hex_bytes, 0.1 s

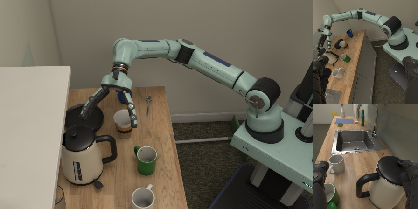R -119 842 760, -14 44 -89, -99 0 16, 152, tips 0 -92 177, 15 90 178, -15 90 178. L 534 619 549, -46 61 64, 88 35 31, 152, tips 0 92 177, 15 -91 178, -15 -91 178. Camera 1099, 4 71 71, 100 -6 0

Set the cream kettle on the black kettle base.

7A78D97DF800800800000800800800800800800800800800800800800800800800000800800800800800800800800800
